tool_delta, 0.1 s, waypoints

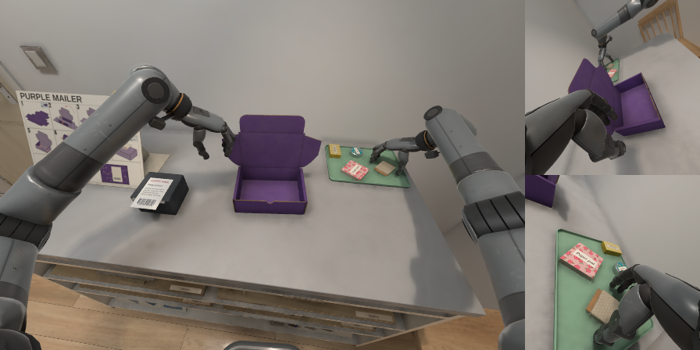R 463 508 556, 0 100 1, -63 0 77, 79, tips 17 -1 124, 28 95 125, 6 94 125, -17 95 121. L -129 354 440, 0 100 0, -95 0 -32, 40, tips 17 -18 124, 26 -74 125, 6 -75 125, -15 -75 121. Base. Camera 1386, 0 71 70, 100 0 0

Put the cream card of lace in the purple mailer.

R500500500500500500501t499500500i500500500m500500500r500499500 L500500500500500501499t500500500i500500500m500500500r500500500 B500500500
